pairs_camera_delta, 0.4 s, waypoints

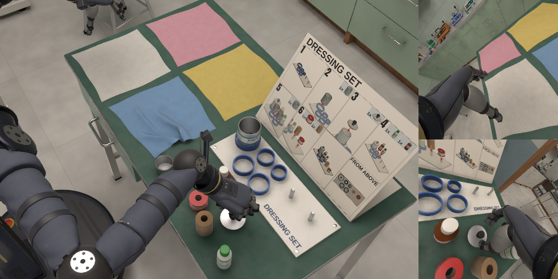R 64 171 1114, 0 57 82, 98 14 -10, 46, tips 15 16 124, 24 77 125, 6 77 125, -10 40 66, -21 39 59. L -323 -361 1381, 0 58 82, -79 50 -35, 96, tips 15 12 123, 21 -106 124, 4 -106 125, -13 -107 122, -28 -104 102. Base. Camera 1895, 0 -58 -82

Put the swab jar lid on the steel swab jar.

R: position x=+0 y=+18 z=+24 grip=+1 thumb thumb_x=+0 thumb_y=+0 thumb_z=+0 index index_x=+0 index_y=+0 index_z=+0 middle middle_x=+0 middle_y=+0 middle_z=+0 ring ring_x=-1 ring_y=+0 ring_z=+0 little little_x=+0 little_y=+0 little_z=+1 | L: position x=+0 y=+0 z=+0 rotation rx=+0.0 ry=+0.0 rz=-0.1 | base forward=+0 left=+0 turn_left=+0.0
